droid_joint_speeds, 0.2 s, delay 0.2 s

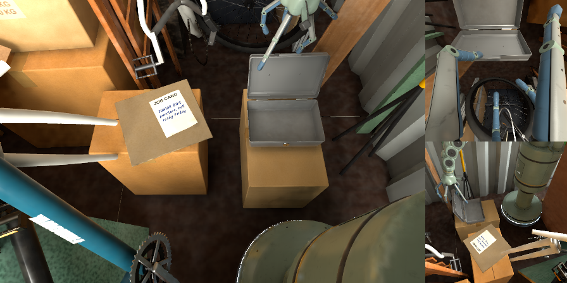R joints -10 28 2 10 -1 15 -30, 687 72 593, 21 1 -98, 80 58 18, 104, tips 0 -58 191, 136 -44 168, 34 47 191, -34 47 191, -139 -45 165. Torso joints 12. Camera 56 262 1162, 45 4 -89, 1 -100 -4

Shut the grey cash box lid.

[0.00, 0.01, 0.00, -0.02, 0.01, 0.01, 0.00, 0.43, 0.000, 0.000, 0.000, 0.000, 0.000, 0.000, 0.000, 0.000, 0.000, 0.000, 0.000, 0.000, 0.000, 0.000, 0.000, 0.000]
